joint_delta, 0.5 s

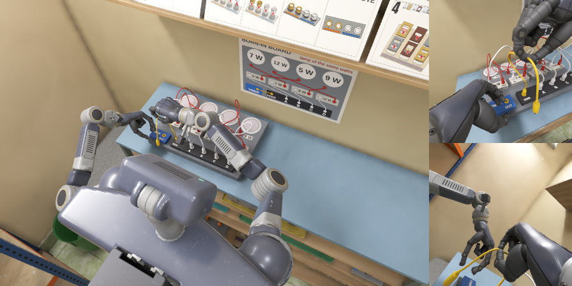R joints -23 68 -56 56 97 -33 -44, 421 381 223, -1 67 -74, 0 74 67, 0, tips 18 39 106, 19 51 108, 7 45 63, -10 43 56, -22 42 51. L joints 100 61 -69 88 97 -80 -11, 397 434 120, -2 -50 -86, -100 3 0, 26, tips 15 -26 124, 24 -68 126, 7 -67 126, -10 -40 66, -22 -39 59. Torso joints 525. Base. Camera -108 -265 1202, 44 33 -83, 48 -87 -9

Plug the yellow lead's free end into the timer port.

R500500500500500500500501t500507496i502493496m500500500r500500500l501500500 L499537492552503451603498t500500500i500501500m500501500r500500500l500500500 B500500500
